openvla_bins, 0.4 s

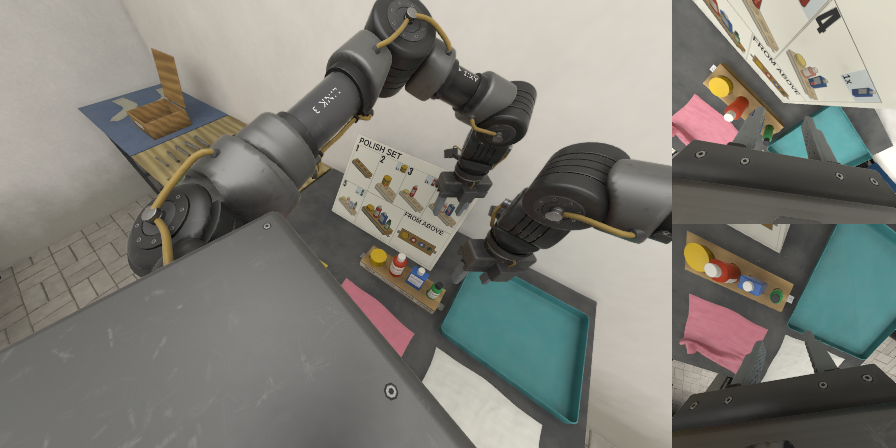R 303 121 503, 0 63 78, 100 2 -2, 54. L 315 -37 631, 1 63 78, 100 2 -3, 52. Base. Camera 711, 0 -63 -78

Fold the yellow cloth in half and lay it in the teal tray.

127 128 129 128 128 128 124 127 128 128 128 128 128 122 115 127 165
